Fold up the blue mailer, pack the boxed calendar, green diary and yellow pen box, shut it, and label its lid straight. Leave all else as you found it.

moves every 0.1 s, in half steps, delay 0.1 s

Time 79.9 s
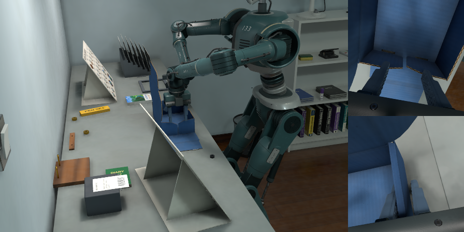C524 R480696701443582491478496597019e502612771 L496686645500600501598500519057e538605588

R495504514521502504500
R494508512
R496514505
R498522504
R500526503
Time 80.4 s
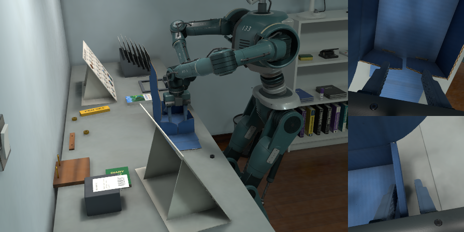C524 R479697703441581499478486597031e501611766 L496686645500600501598500519057e538605588

R501530504
R502538506
R504544505 L504522495499500498500
R502546506
R502544506
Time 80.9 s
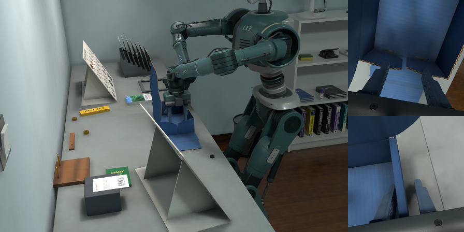C524 R480699703443582499478486597030e501613766 L496686645499600501598501519056e538605588

hold
hold
hold
R499544508
R499546508e499526478
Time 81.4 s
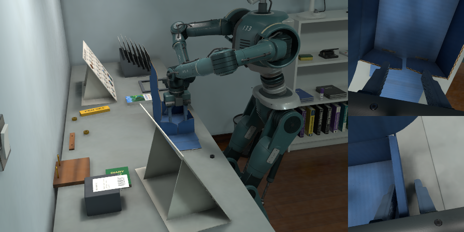C524 R480700703445584498478487597030e501613767 L496686645499600501598500519056e538605588

R497550510e500532480
R497554510e501536484
Re501538482
hold
hold
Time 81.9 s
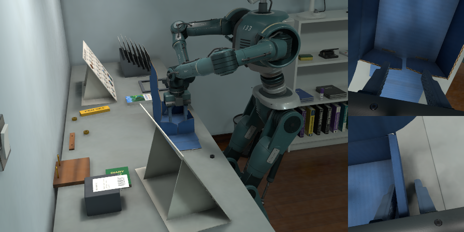C524 R480700703446584498477488597030e501612766 L496686645499600501598501519056e538605588

R496552511505502516500e503548488
R493554510503502520500e507560492
R494504499502500499500e500502500 L494504499500500500500
R497506500502500496500e498494494
Re498506491 L496506498500500500500
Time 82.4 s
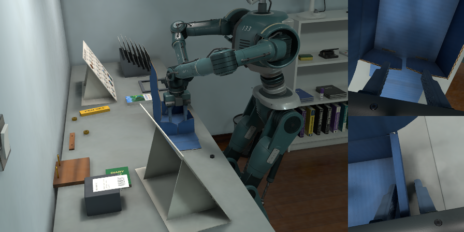C524 R480700702451587497476489596030e501612768 L495686645499600501598500519056e538605588

L502506499
hold
R501508504500500507500
R498500507502502519500 L500510500
R494488509503502530500 L500516500
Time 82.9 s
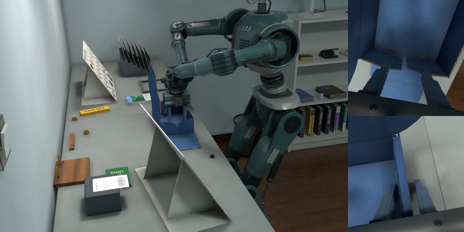C524 R479699702446584498477488597030e501612767 L495686645499600501598500519056e538605588

R494486512501498534500 L500520503
R494488512497496535500 L500524503
R494496512497498522500e508528517 L500526500
R497508512e509528518
R496520511
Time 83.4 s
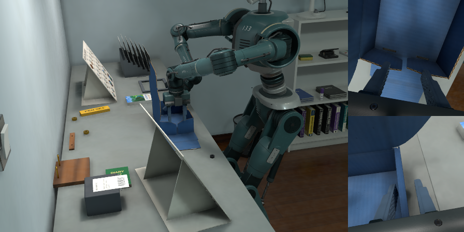C524 R478694703428569496479484597031e502616767 L495686645499600501598501519055e538605588

R497530512
R495538514
R494546515
R494550515
R493556518
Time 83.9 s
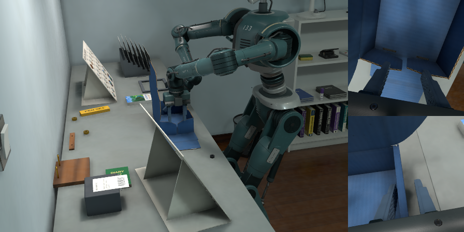C524 R478696703429570496479485597030e502618769 L495686645499600502598501519055e538605588

R492560519
R494506499500500500500 L493504500499500498500
R493504500500500500500
hold
L502506499
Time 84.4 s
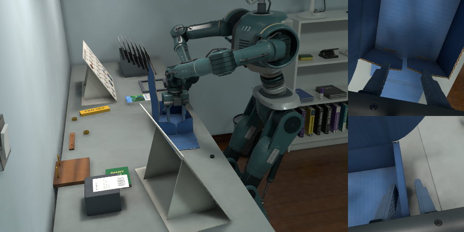C524 R478696703433574496479487597030e503617770 L494686646499600501598501519056e537605588

L502506499502500499500
R497510502500500507490
R497510500496500505500
R498512497491500504483
R497514500488500504500e505510506
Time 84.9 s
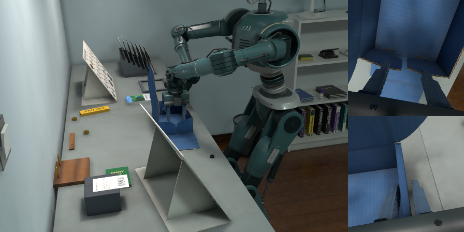C524 R478696702432573493478489597018e503618770 L494686645499600502598501519056e538605588

R496516501487502503493
R497518502490500503487
hold
R497518502501498504500
hold
hold
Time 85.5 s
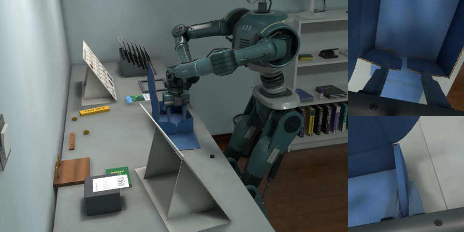C524 R478696702432572488479497598009e504618773 L494686645499600502598501519056e538605588

R497526502501498504507
R495532504
R496540505
R495544506502496503507
R495550506
R493554508503498508500
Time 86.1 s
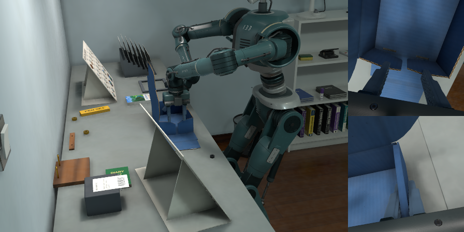C524 R478697702433573488479497598010e504619773 L494685645498600502598501519056e538605588

R494502499500500500500 L496504501
R494504499499500498500
L497504500500500500500
hold
hold
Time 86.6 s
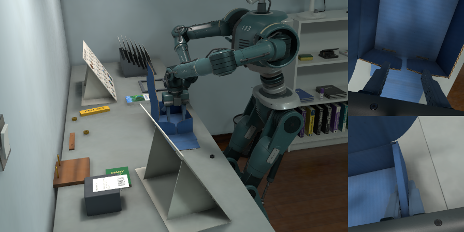C524 R477697701435575488479497598010e504619773 L494686646498600502598501519056e538605588

hold
R504504502501500502516
R507498502
R514476502500498493500e500478510
R522448503499498486500e500454520
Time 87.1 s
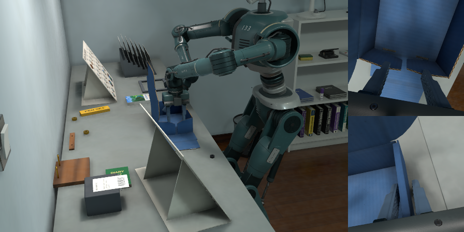C524 R479696702436576489479497598026e504619773 L494686646499600502598501519056e538605588

R528434504499498486500e503450523
R532438506500498490500e505458519
R521462504
hold
hold
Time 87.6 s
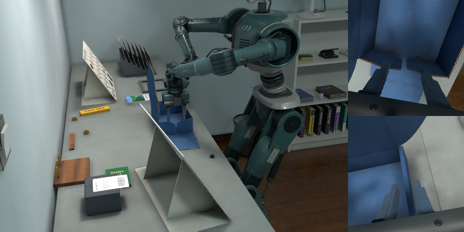C524 R485682703443581487478499597026e505608778 L494686646499600502598501519056e538605588

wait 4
R501500502
hold
hold
hold
R508490494499500496500 L505486496499496498500
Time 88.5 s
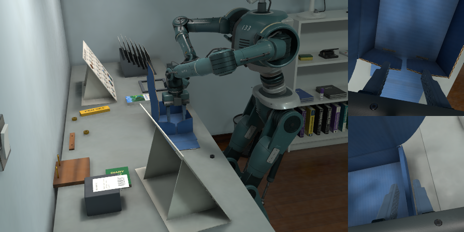C524 R485682703443581488478499597026e505608779 L494686646499600502598501519056e538605588

R515482483500502490500 L511470489498490497500
R517482459504502479500 L518468471497474500500
R512494440507500467534 L522478450497456500460
R504520436508500458500 L524490436499444498460
R499546446509500453500e485514434 L525498431499438498460e547492456
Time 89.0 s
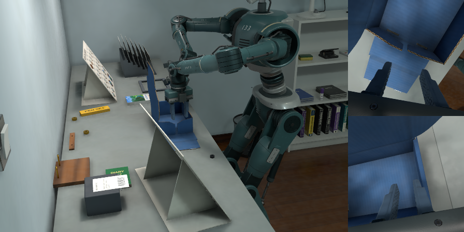C524 R488680694460591491479500598026e502605771 L498679637500600500590500543046e542602583

R499570463508498451500e489532443 L522508430500438500460e547494459
R499582476508498454500 L518514431500438500467
R499574486506500465500 L514524429500436500500
R500558493504500479500 L511530431500438500500
R499544498503500490500 L509532436499438498500
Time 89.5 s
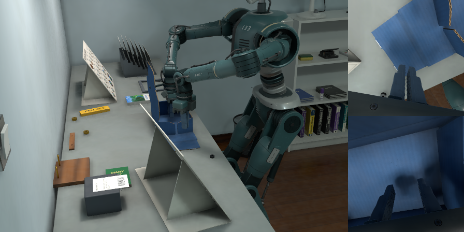C524 R488699686498600499478500598045e500615756 L503683618500600500549500587001e556602572

R500534500 L505534441499438498500
R501524502 L502538456498438501500
R500524503 L499540473498438501500e502510499
L496534485500450500500e497508502
R501524502 L495524494500466500500
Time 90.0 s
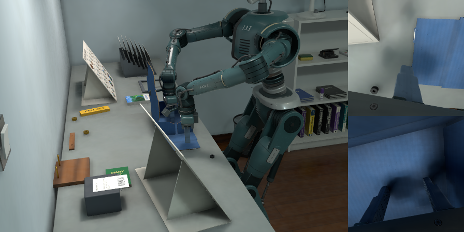C524 R488703685500600501478499598060e500619753 L504693606500600500493500600000e561606568

L496514495500482500500
L499506498500494500500
hold
hold
hold
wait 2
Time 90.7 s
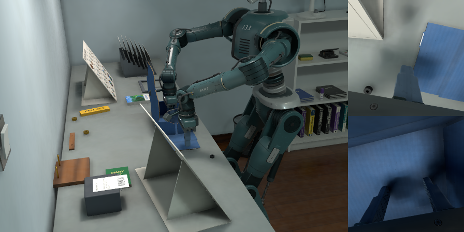C524 R488703685500600502478498598060e500619753 L504695605500600500481500598000e561608568

L497500502
hold
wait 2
L490514497
L480526497
L478530497
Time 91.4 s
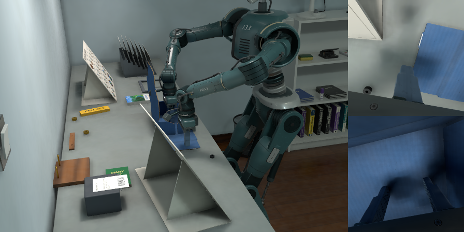C524 R488703685500600502478498598060e500619753 L504696605500600500481500598000e561608569

L479528499
L487524500
L494516502
L496510505
L497504510
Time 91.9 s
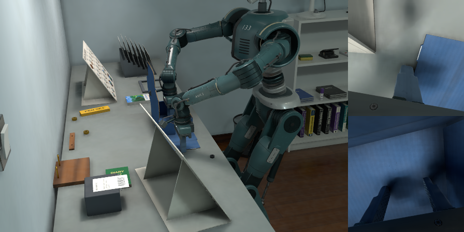C524 R488703685500600502478498598060e500619753 L500703605500600500481500598000e557612571

L495502514
L494500512
L496494511
L496486511
L494482512
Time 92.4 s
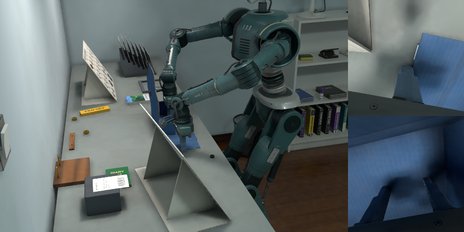C524 R488703685500600502478498598060e500619753 L500703606500600499480501598000e556612572

L494482512
L494480515
L494480515
L493478518
L493478520
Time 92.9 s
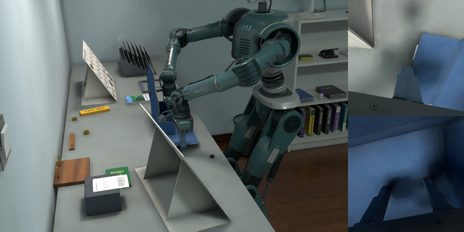C524 R488703685500600502478498598060e500619753 L500697608500600499481501598000e556610571

L493478523e491482504
L492478526e488482507
Re502510503 L490478530e493492508
L490480533506500501500
L492488532518500504500
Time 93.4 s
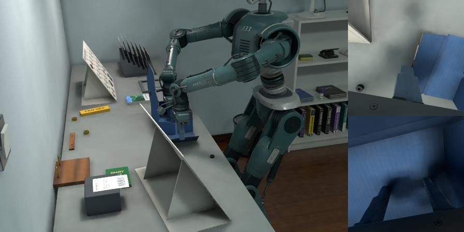C524 R488703685500600502478498598060e500619753 L499690612501600499481501598000e555606572

L492494529532500506500
L493504528538500506500
L492512526538500506500
L493522523538500506500
L494530515536500508500
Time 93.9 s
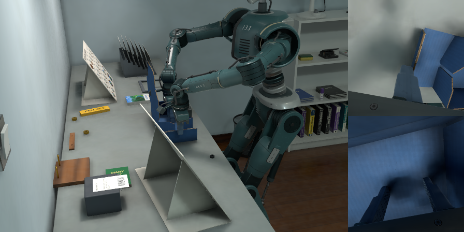C524 R488703685500600502478498598060e500619753 L497688619496597524482475595000e560609569

L497536510536500508500
L498538507536500508500
L496532508536500508500
L496524508535498506500
L496514505521498504500
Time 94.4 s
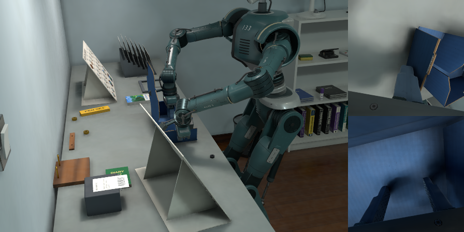C524 R488703685500600502478498598060e500619753 L497697622490583555485444581000e566620567

L496508505507500502500
hold
hold
L494482512508502501500e497494500
L493462520514502502500
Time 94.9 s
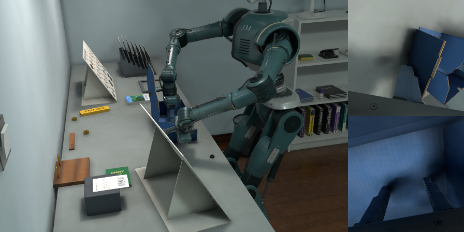C524 R488703685500600502478498598060e500619753 L497698622487577563485436575000e568623567

L491454527511500501500
L488456534507500500510
L486460538
L485468539501500502520
R501524502 L485478539
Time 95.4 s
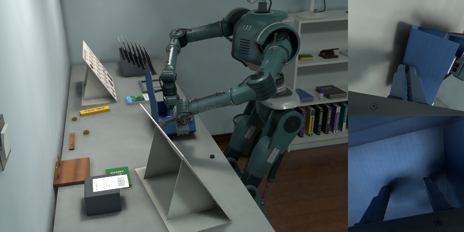C524 R488703685500600502478498598060e500619753 L495687629487571569486430570010e568621567

L486486541500500500516
L485488547
L483488551499498498516e470490513
L485496549e471494515
L487506543498500501509e472500516
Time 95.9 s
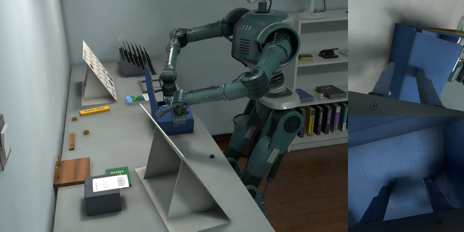C524 R488703685500600502479498598060e500619753 L492682641487571569486429570043e562619569

L486514538489500506500
L484516535480500513500
L487516525478500514500
L493516510480498510500
L494516509482498509500
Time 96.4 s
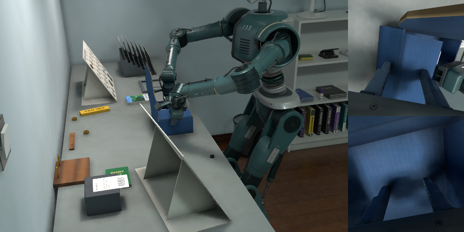C524 R488703685500600502479498598060e500619753 L489684650481578560491438578053e555616573

L493518510483498508500
L493518508483498508500
L492520506483498508497
L494520505483496508500
L494520505483496508490e481490515
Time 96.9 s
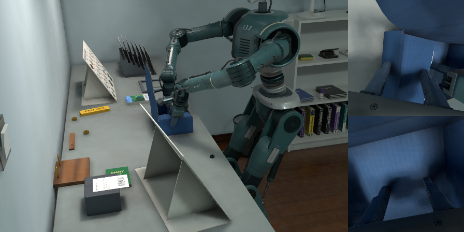C524 R488703685500600502479498598060e500619753 L488687650473585545494452587052e551611575

L494520505483496508500e481490515
L493518508486496508500
L492518506486496508500
L492520503485496507490
L492518503486496508500
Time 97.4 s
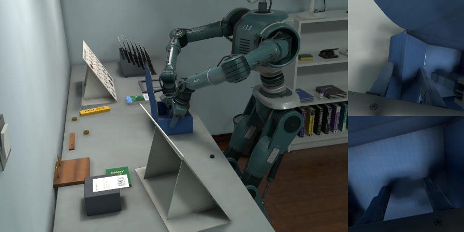C524 R488703685500600502479498598060e500619753 L488690650464589529493467594043e547609579

L492516506487496510500
L491516504486496508500
L491516502486496508490
L492516496481492512500
L490516497477490515490
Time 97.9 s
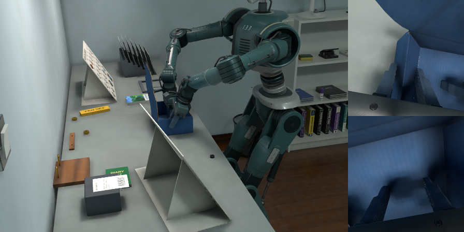C524 R488703685500600502479498598060e500619753 L487692648456589512490482598028e543610582

R501524502 L491516492475488517490
L491516492478488517490
L494522489486492511490
L496526488495498504491
L497526490499498498492
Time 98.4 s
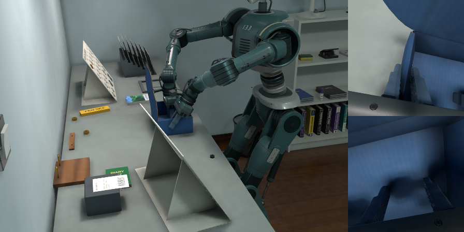C524 R488703685500600502479498598060e500619753 L487693647443582490482500598016e539615588

L497524492499498498494
L496520495500498497490
hold
hold
L496520495498498497500
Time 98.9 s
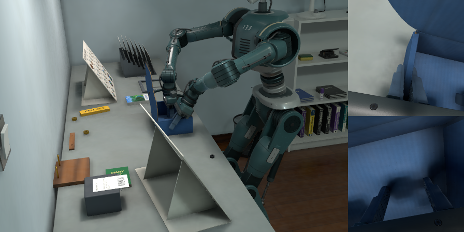C524 R488703685500600502479498598060e500619753 L487694646443581490482499598009e539615587

hold
hold
L498514497498498504507e496504505
L496510498497498512500
L499512498493498518500
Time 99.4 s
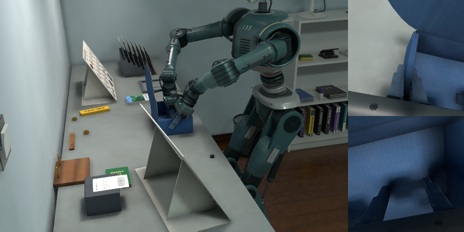C524 R488703685500600502479498598060e500619753 L487694646442581490482499598009e539615588

L499516498495498516500
L499524498496498508500
L500532497497498500507
L501536494
L501538494496498498500
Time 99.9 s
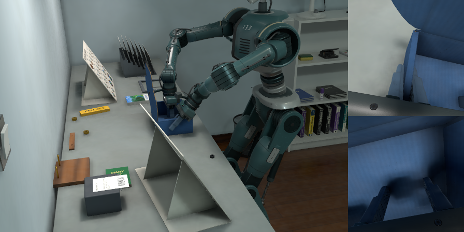C524 R488703685500600502479498598060e500619753 L487695646433573488482500598009e539619588

L500542493
L500542493494498502500
L500540493
hold
hold
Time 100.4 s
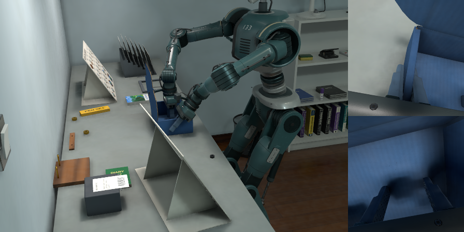C524 R488703685500600501479498598060e500619753 L487696646435575488482501598010e539619589

hold
hold
L498540491494498505508
L498542491
L498544491
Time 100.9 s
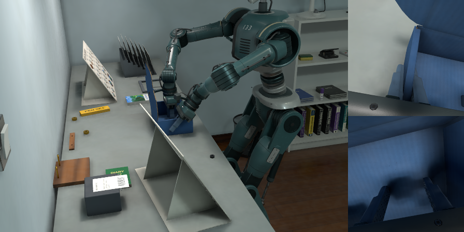C524 R488703685500600501479498598060e500619753 L487697646435575488482501598010e539619589

hold
L498544491
hold
hold
hold
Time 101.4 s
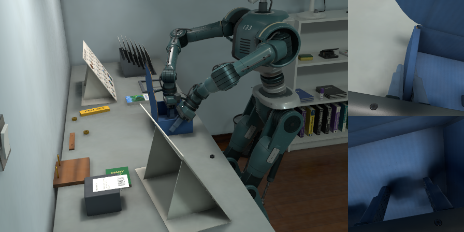C524 R488703685499600501479498598060e500619753 L487697646436576488482501598010e539619589

L499542488489498506511e492524519
L499542486484498505500e487520523
L499540486481498505500
L498538484479498506500
hold
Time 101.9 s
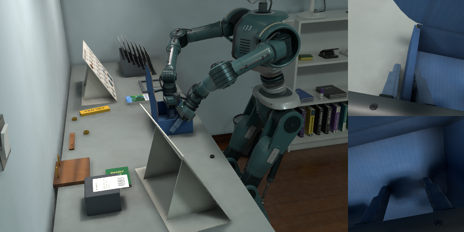C524 R488703685500600501479498598060e500619753 L487697645437576483483507598021e537618591

hold
hold
L496526495500498510503
L496514498506498511505
L496502501509498511500
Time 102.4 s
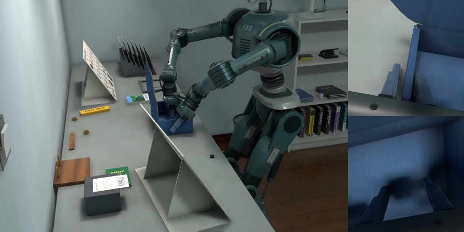C524 R488703685500600502479498598060e500619753 L487697645437576482483509598024e537618591

L496492501509496511500
L496492501504498509500
hold
hold
hold
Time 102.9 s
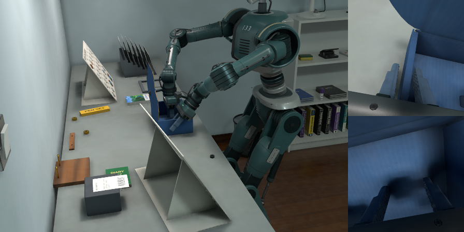C524 R488703685500600502479498598060e500619753 L487695646434574486482502598026e539619589

hold
hold
L497504500
L497506500
hold
L499504498
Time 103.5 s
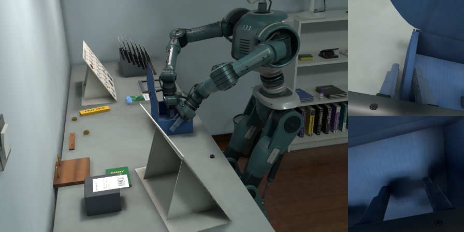C524 R488703685500600502479498598060e500619753 L487695646433573486481502598026e539619589

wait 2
L507492502504500495500
L518478504504500489500e501472492
L532458508503500485500
R501522502 L543444510505500484500
R501510502 L550440502503506485500
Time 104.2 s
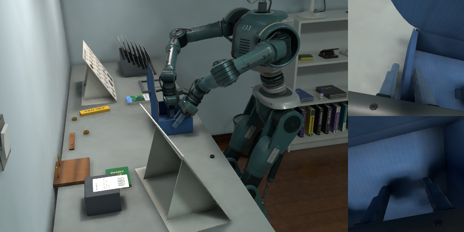C524 R488703685500600502479498598060e500619753 L491690647438578488482501598026e539614587

R502490503 L548444491499514486500
R505456504e499496511 L542458473493526485500e543448457
R505422504e494454522 L540474457489540483500e557446446
R505408506e494432522 L537486446488548481500
R506406511 L535492440489552479500
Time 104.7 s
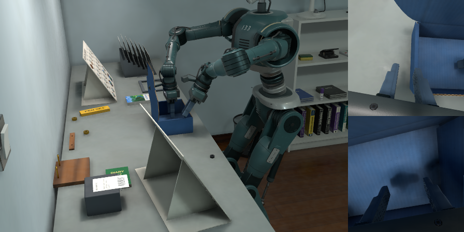C524 R488694686501600500478500598060e500614756 L504677641449586496502506600026e550601576

R506426531 L534496439489554479500
R506448554500500500540 L535494438487554480500e587492456
R504474578500500500540 L535494438487554480500e580510466
R503490593500500500540 L536496435487554480500e575508473
R501500600500500500538 L535496433487556480500e562504483
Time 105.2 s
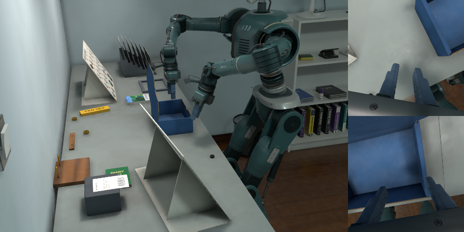C524 R490676697500600500479500598072e502603770 L514674624467594507551512585026e574597563

R494500600 L536494435486556478500e549502488
R478502593 L536494435486554478500e541510491
R460502583 L535492433485554481500e538514494
R440502573 L533494434488552481500
R425500567 L529494443489546483500
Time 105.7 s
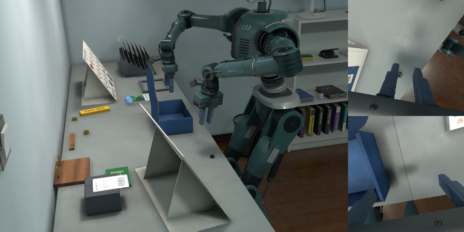C524 R485676723500600499479501598110e512602792 L523672606489599506588507547026e589599559

R419502565 L522496456490534487500
R417502566501500502500 L514498472493524490500
R417500566 L507500487
R419500565
R423502561 L499500498
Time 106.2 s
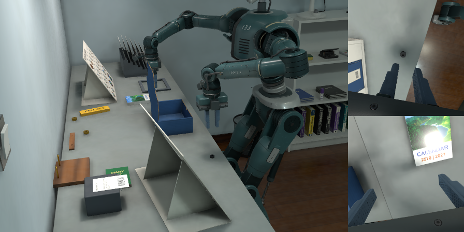C524 R464676742501600500479501598110e514603795 L529671595500600501598499520026e592600559

R431502555501500502500
R448500540
R467500526
R484500512
Re499494498
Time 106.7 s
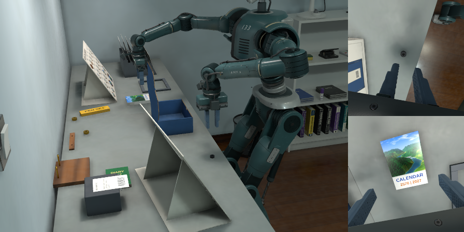C524 R448676755501600500478501598110e511605791 L528671595500600500598499520026e592600559

hold
hold
hold
hold
L501498502
hold
